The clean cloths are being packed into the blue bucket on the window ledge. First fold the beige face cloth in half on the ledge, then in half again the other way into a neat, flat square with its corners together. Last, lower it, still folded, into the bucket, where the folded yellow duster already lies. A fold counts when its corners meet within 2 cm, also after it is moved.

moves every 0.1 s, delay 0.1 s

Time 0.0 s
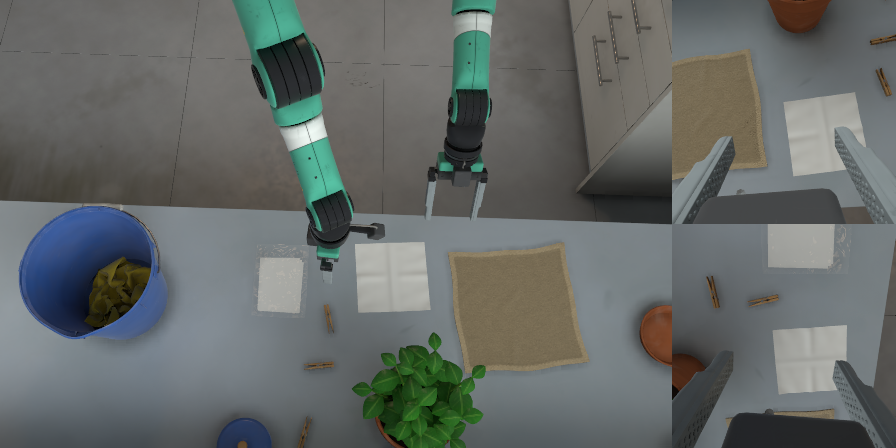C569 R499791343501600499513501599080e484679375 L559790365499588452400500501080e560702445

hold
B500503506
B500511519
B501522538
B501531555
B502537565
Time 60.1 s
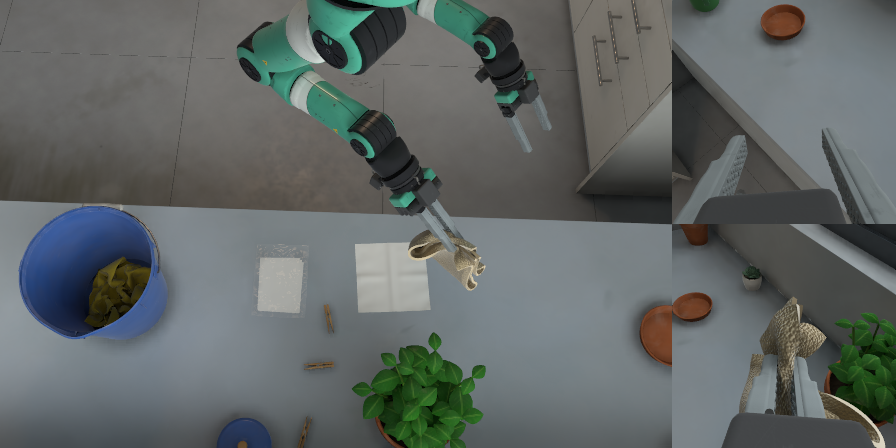C569 R551757339561556444432500427010e471722413 L605788409552572454433500426060e531739478

B446504480
B457503484
B473501490
B488500496
B494497497
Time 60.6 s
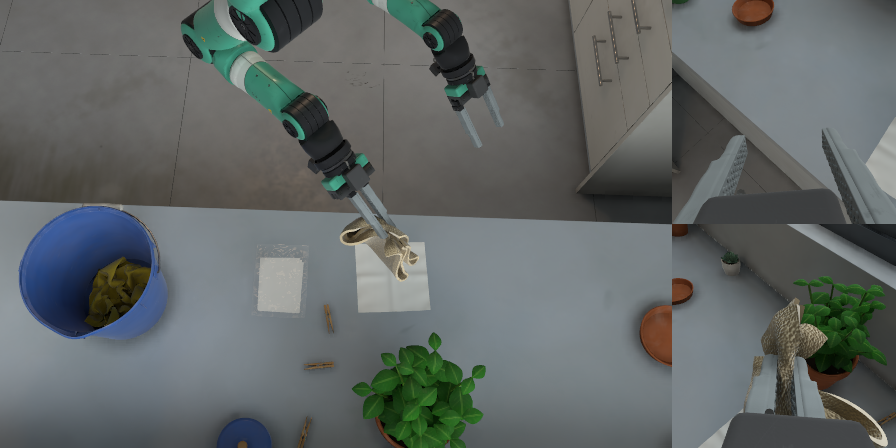C569 R524757344557556440428500430010e447722424 L582788411549572451429500430060e510739484

B490493495
B480489491
B471485487
B462481484
B455477481
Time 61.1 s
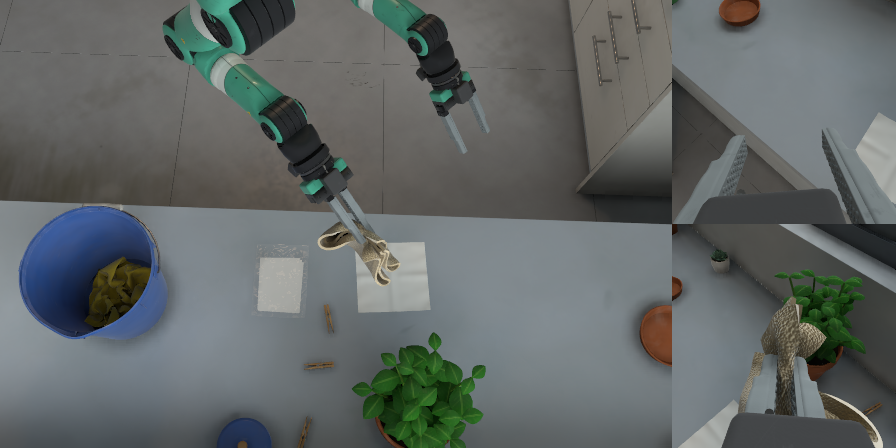C569 R512757341556556439426500433010e438722424 L572788407548572449427500432060e503739482

B449473478
B444471475
B439469474
B436468472
B433467471
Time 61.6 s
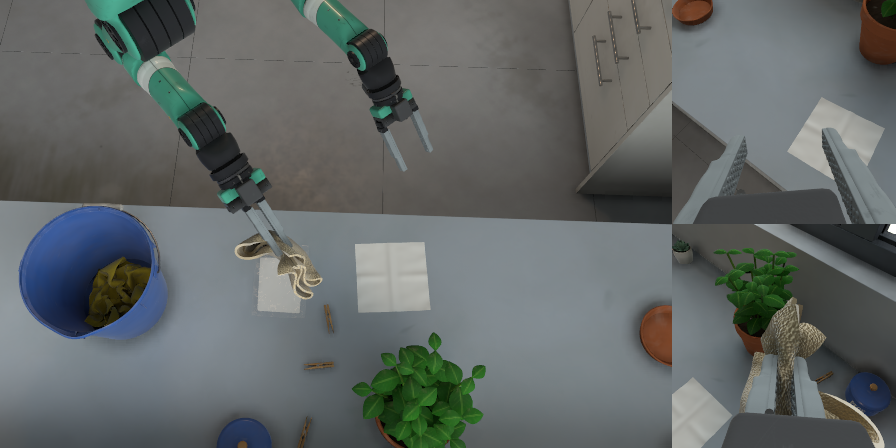C569 R474757335551556434421500439010e409722423 L539788395543572446422500438060e478739477

B432466471
B432466471
B434466471
B436467472
B438469473
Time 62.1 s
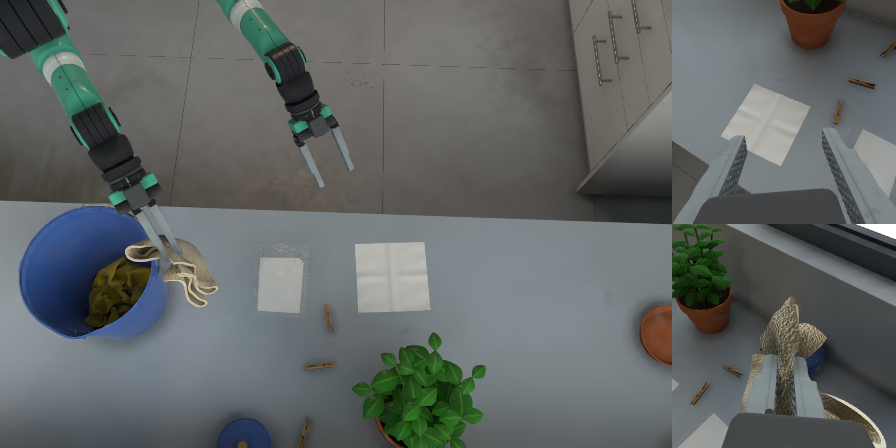C569 R426757332544556430415500447010e370722426 L497788385537572442416500446060e445739473

B442471475
B448473477
B454476480
B461480483
B468484486
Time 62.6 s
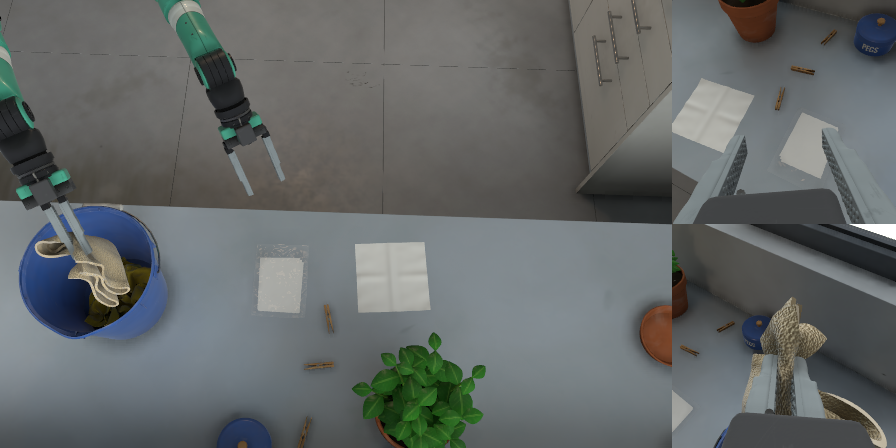C569 R388757333538556426411499454010e339722432 L463788380533572439412500453060e417739472

B477488490
B485492493
B493496497
hold
hold
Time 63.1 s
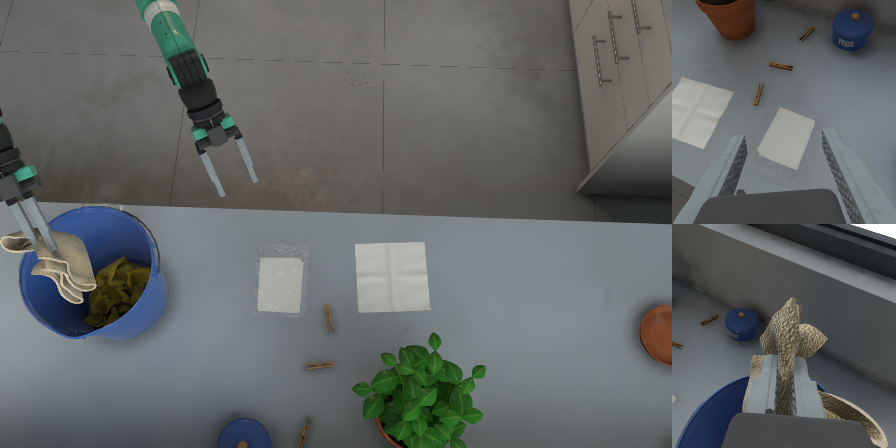C569 R375757334536556425410499457010e326722435 L452788379531572438410500456060e406739472

hold
hold
R500500500
hold
hold
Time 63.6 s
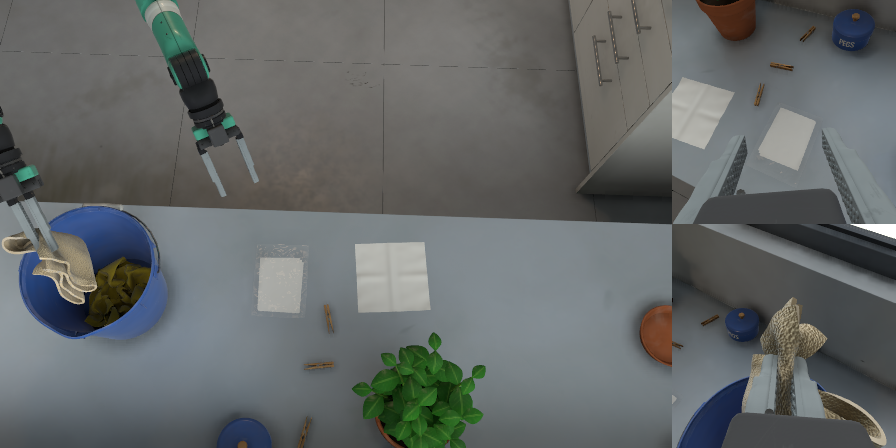C569 R376757334536556425410499457010e326722435 L452788379531572438410500456060e406739472

hold
hold
hold
hold
hold
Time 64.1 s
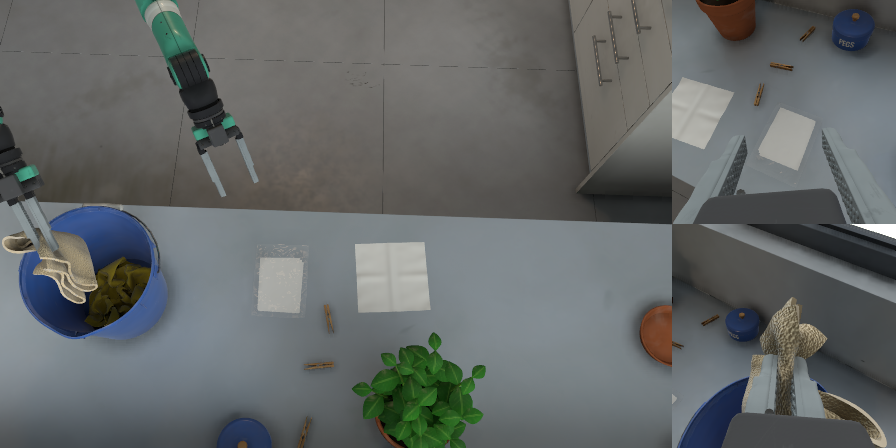C569 R376757334536556425410500457010e325722434 L452788379531572438410500456060e406739472

hold
hold
hold
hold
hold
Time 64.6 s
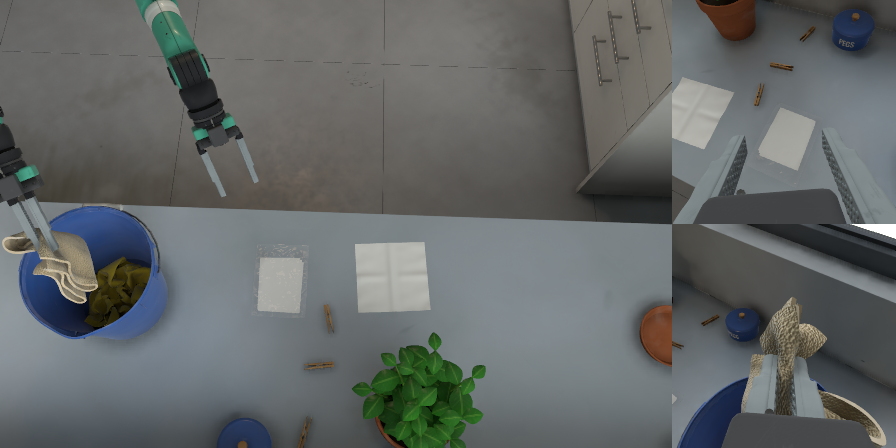C569 R376757334536556425410500457010e325722434 L452788379531572438410500456060e406739472

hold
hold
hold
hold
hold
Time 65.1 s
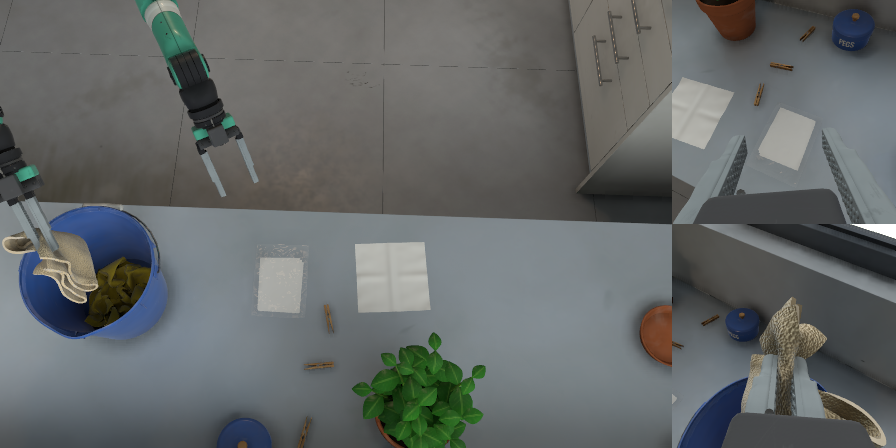C569 R376757334536556425410500457010e325722434 L452788379531572438410500456060e406739472

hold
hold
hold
R501504503502499501500
R504508508504497502500
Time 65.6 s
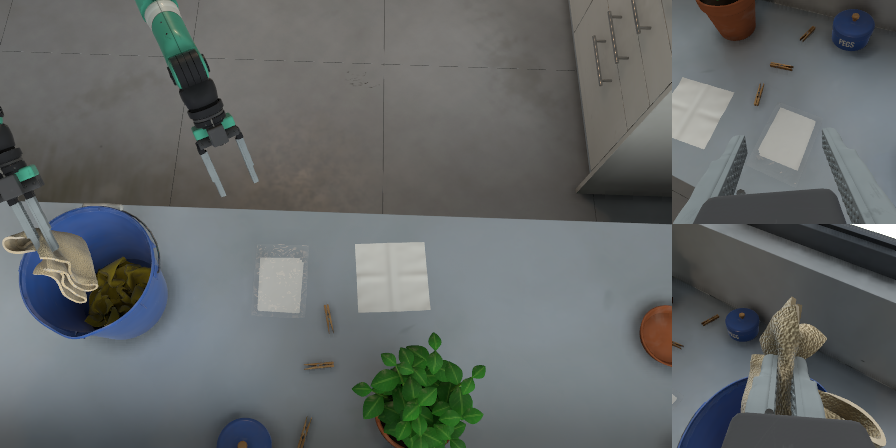C569 R376757334536556425410500457010e325722434 L452788379531572438410500456060e406739472

R510517514508494504500
R514527519511491505500
R516539519513490507500
R517549517514491507500
R516557512513492508500
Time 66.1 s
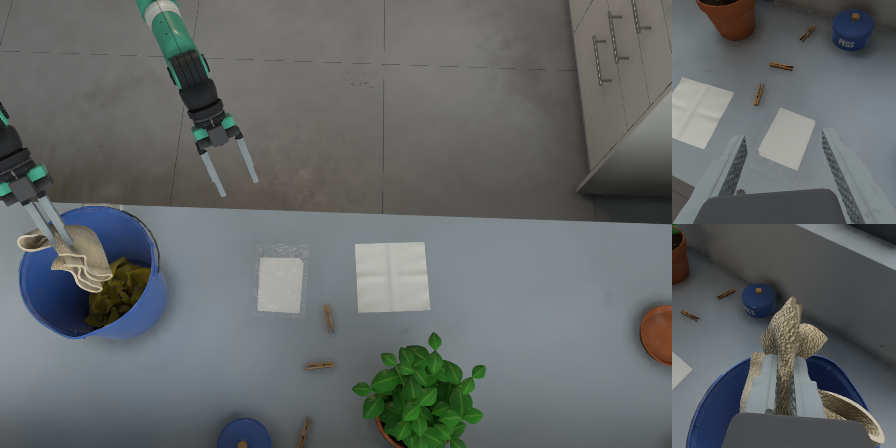C569 R380765340539566435414500449010e322723431 L452788379531572438410500456060e406739472

R514559508512493507500
R512552505510495506500
R509540504508496505500
R505524503
R503513502
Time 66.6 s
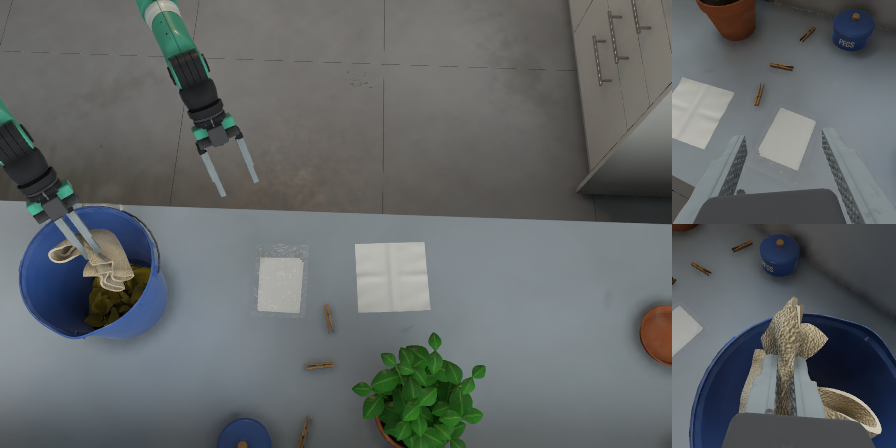C569 R385784342537577447418500443010e324728422 L452788379531572438410500456060e406739472

R501505501
hold
hold
R500500500500499500500
hold
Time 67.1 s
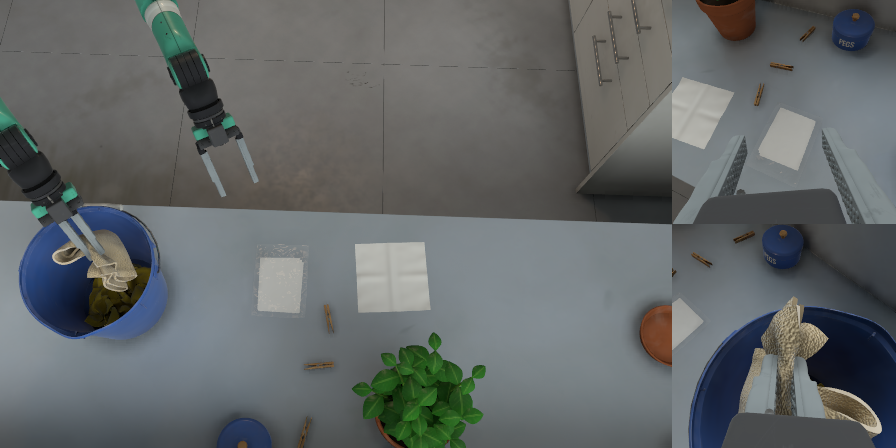C569 R385786342536578449419500442010e324729420 L452788379531572438410500456060e406739472

hold
hold
hold
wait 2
R501499501
R502499501
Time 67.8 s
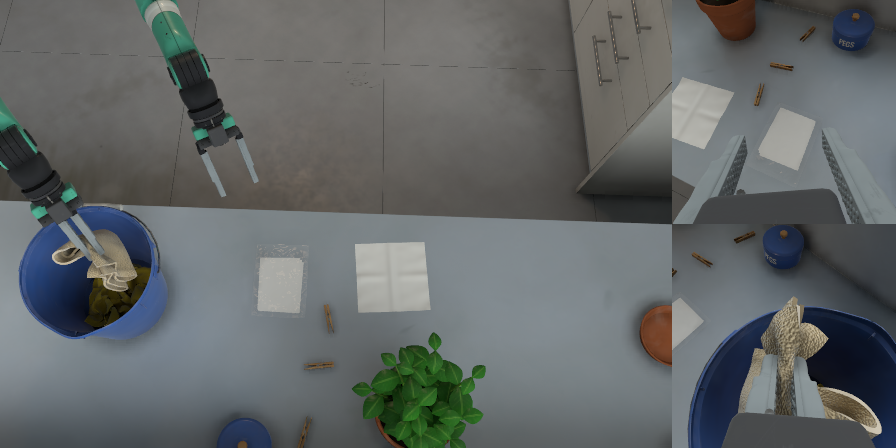C569 R385786342537578449419500442010e325729421 L452788379531572438410500456060e406739472

hold
hold
hold
hold
hold
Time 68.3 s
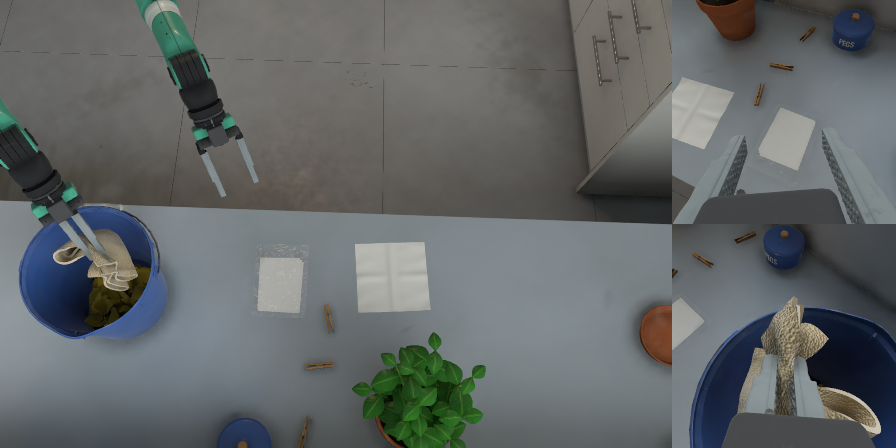C569 R385786343537578449419500442010e324729420 L452788379531572438410500456060e406739472

hold
hold
hold
hold
hold
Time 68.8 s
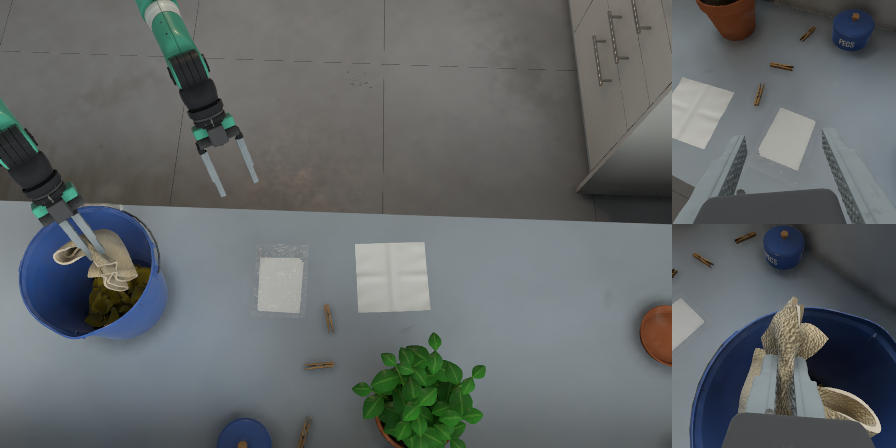C569 R385786342537578449419500442010e324729420 L452788379531572438410500456060e406739472

hold
R501507501501500500500
R502515501502500501500
R503530501503501502500
R504543501505502503500
R505554501506503504500
R505559501508503505500
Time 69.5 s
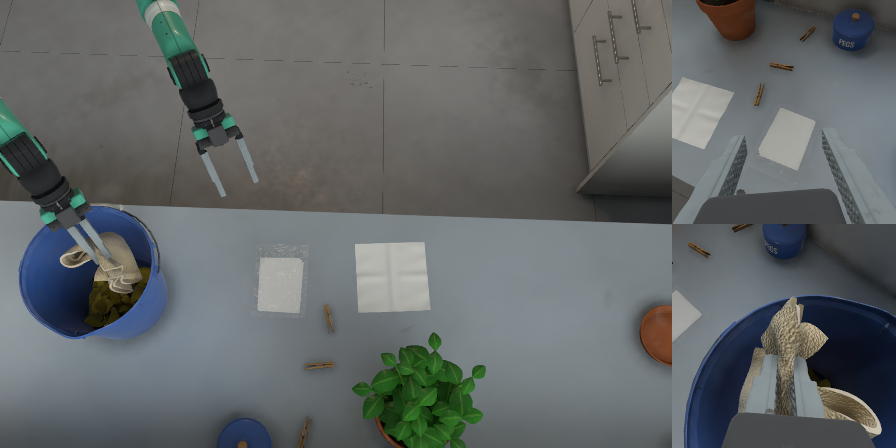C569 R386795343535580451418500443010e325731418 L452788379531572438410500456060e406739472

R504560502510501507500
R504558502513498509500
R503555502515496511500
R503549501516494511500
R502540501514494510500
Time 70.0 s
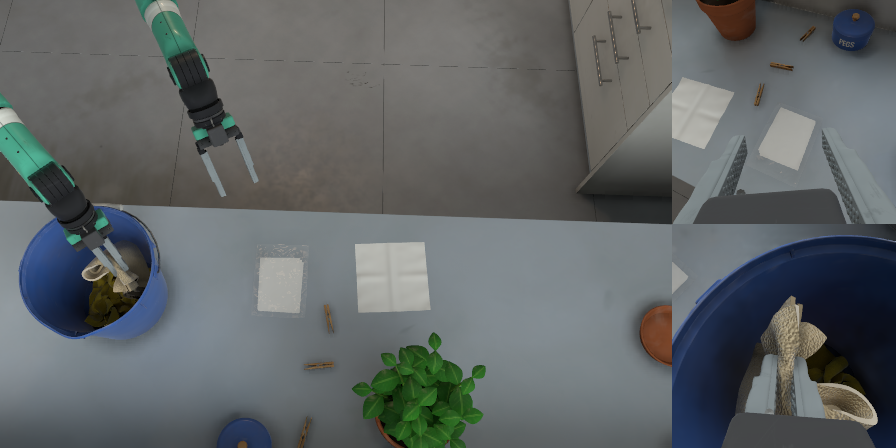C569 R388817343526589462418500443010e333736408 L452788379531572438410500456060e406739472

R501529501511495508500
R500518501
hold
hold
hold
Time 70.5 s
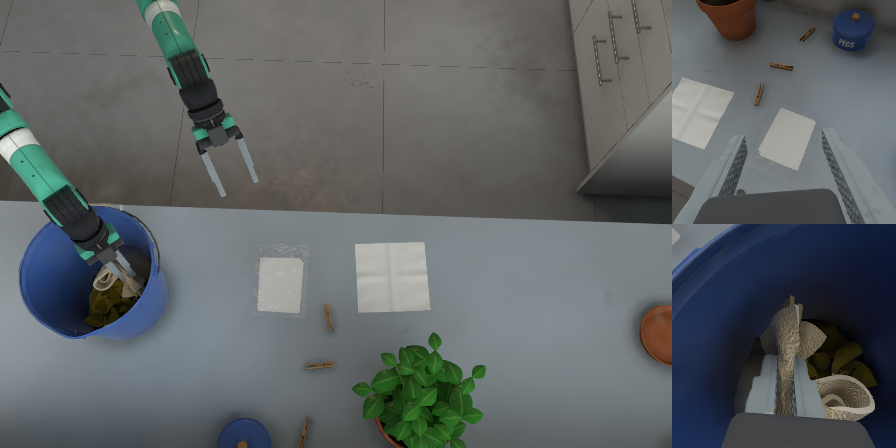C569 R388826343520594474421500439010e341738400 L452788379531572438410500456060e406739472

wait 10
R500501500 L500501500
R500506500e500506500 L500506500e500506500
R500511500e500512500 L500512500e500512500
R501514500e500515500 L500514500e500515500
L500511500
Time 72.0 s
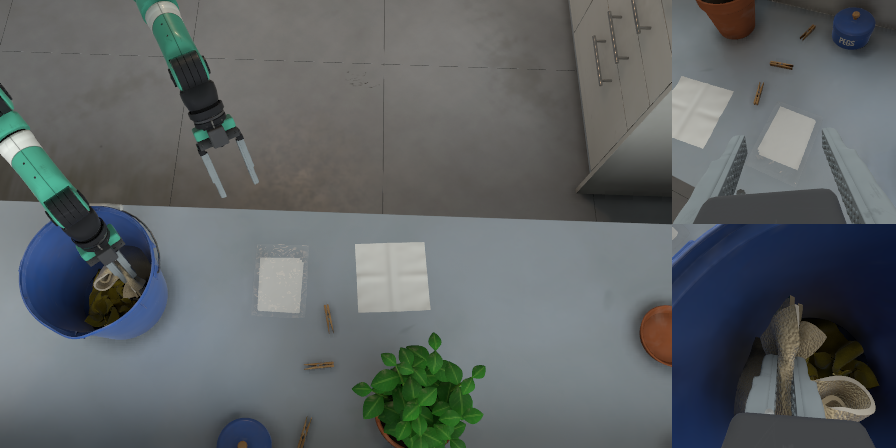C569 R388828343520595474421500439010e341739399 L452790379531572438410500456060e406740472

hold
R500502500 L500502500
hold
hold
hold
hold
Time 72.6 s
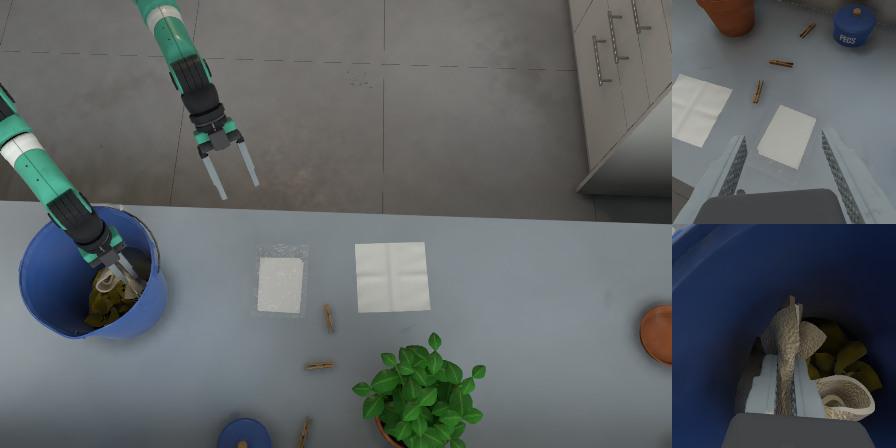C569 R388830343520595474421500439010e341742399 L452792379531572438410500456060e406743472

R499504499502500501500
R496509498503501502500
R493518495506502504500
R489525492508504506500
R485530490509506506500
R483531488508508506500
